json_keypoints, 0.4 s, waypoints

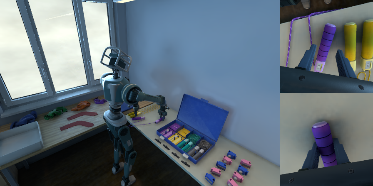R 523 -149 12, 1 0 -100, 5 -100 0, 30. L 273 55 85, -1 0 -100, 43 90 0, 44. Base. Camera -553 -1113 1064, 55 71 -44, 79 -61 -1
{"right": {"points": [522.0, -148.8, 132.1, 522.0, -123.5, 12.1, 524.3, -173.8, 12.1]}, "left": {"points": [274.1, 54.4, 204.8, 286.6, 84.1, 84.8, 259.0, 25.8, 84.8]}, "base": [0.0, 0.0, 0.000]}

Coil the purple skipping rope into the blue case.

{"right": {"points": [519.3, -148.6, 144.1, 520.3, -138.6, 24.1, 520.4, -158.6, 24.1]}, "left": {"points": [272.8, 54.4, 174.7, 286.4, 83.6, 54.7, 256.9, 26.3, 54.8]}}
